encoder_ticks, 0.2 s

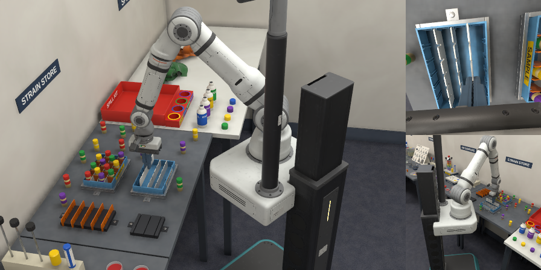R joints -41 37 121 -1 21 -84, 399 292 65, 1 0 -100, 81 59 1, 1. Torso joints 532. Base. Camera -846 1051 1190, 63 -52 -57, -66 -75 -4
1583,2471,3424,2040,2289,1087,1,532,0,0,2048

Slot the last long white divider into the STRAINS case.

1583,2481,3424,2040,2280,1087,0,532,0,0,2048
